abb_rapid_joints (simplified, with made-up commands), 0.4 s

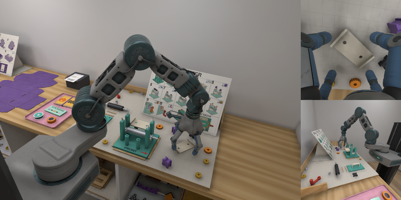R joints 9 49 33 100 -5 48 -19, 456 -351 55, 3 5 -100, 82 -57 0, 108, tips 0 -63 158, 63 0 158, 0 64 158, -63 0 157. Torso joints 578. Base. Camera -269 -471 711, 78 33 -52, 42 -91 5
MoveAbsJ [8.8,48.7,33.4,100.4,-4.8,47.6,-19.0], v10, fine, tool0;
g_MoveTo 108.1;
Set_thumb [0.0,-63.3,157.5];
Set_index [62.8,0.0,157.7];
Set_middle [0.0,63.8,157.6];
Set_ring [-62.9,0.0,157.4];
Set_torso [577.8];
Set_base [0.0,0.0,0.0];

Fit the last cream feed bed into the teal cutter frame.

MoveAbsJ [8.9,48.6,36.1,100.8,-4.5,44.5,-19.3], v50, fine, tool0;
g_MoveTo 108.5;
Set_thumb [0.0,-63.5,157.5];
Set_index [63.2,0.0,157.7];
Set_middle [0.0,64.1,157.6];
Set_ring [-63.3,0.0,157.4];
Set_base [0.1,0.0,0.0];
